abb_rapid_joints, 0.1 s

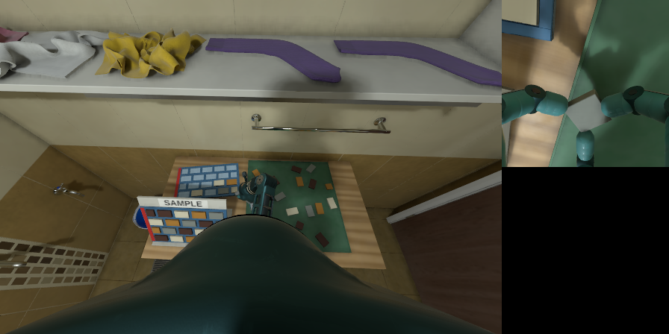R joints 11 4 94 40 -94 99, 415 7 51, -1 0 -100, -25 -97 1, 36, tips 0 -27 136, 22 13 135, -23 13 137. Torso joints 781. Base. Head 0 57. Camera 100 0 863, 54 0 -84, 0 -100 0
MoveAbsJ [10.7,4.4,94.0,39.7,-94.4,98.8], vmax, fine, tool0;
g_MoveTo 36.1;
Set_thumb [0.0,-27.2,136.3];
Set_index [21.9,12.7,135.4];
Set_middle [-23.0,13.3,136.6];
Set_torso [781.3];
Set_base [0.0,0.0,0.0];
Set_head [0.1,57.3];

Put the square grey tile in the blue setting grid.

MoveAbsJ [5.8,9.1,88.0,38.0,-84.1,109.6], vmax, fine, tool0;
g_MoveTo 21.5;
Set_thumb [0.0,-20.1,132.2];
Set_index [13.8,8.2,130.6];
Set_middle [-12.0,6.3,129.6];
Set_base [0.2,0.0,0.0];
Set_head [0.2,57.3];
